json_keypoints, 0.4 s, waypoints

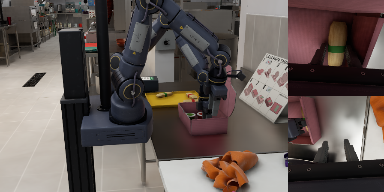R 383 -274 962, 0 26 -97, 1 -97 -26, 35. L 415 -110 824, 0 -14 -99, 1 -99 14, 44. Base. Camera -1 -1405 1366, 10 95 -28, 99 -11 -2
{"right": {"points": [382.9, -305.5, 1078.0, 382.5, -247.7, 969.2, 383.1, -301.0, 954.9]}, "left": {"points": [414.3, -93.6, 942.9, 414.8, -141.7, 828.4, 414.3, -78.5, 819.6]}, "base": [0.0, 0.0, 0.000]}

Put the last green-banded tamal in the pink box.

{"right": {"points": [382.9, -304.8, 1078.2, 382.5, -247.4, 969.2, 383.0, -300.7, 955.1]}, "left": {"points": [414.1, -90.6, 963.2, 414.7, -138.6, 848.7, 414.4, -75.5, 840.0]}, "base": [0.8, 0.1, 0.000]}
